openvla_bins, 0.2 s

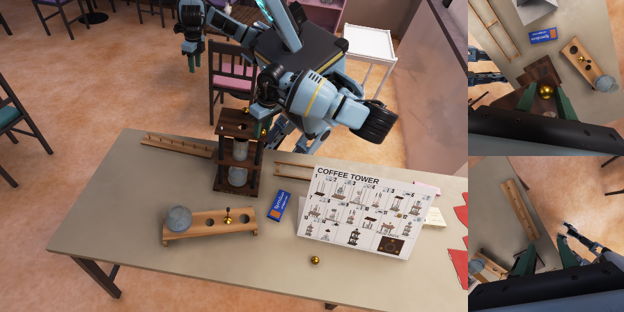R -167 -381 1146, -4 66 75, 39 -68 62, 42. L 98 -86 936, -6 68 73, -77 44 -47, 38. Base. Camera 993, 5 -67 -74

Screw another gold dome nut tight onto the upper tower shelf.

128 128 128 128 128 128 97 128 128 128 127 138 139 58 128 128 128
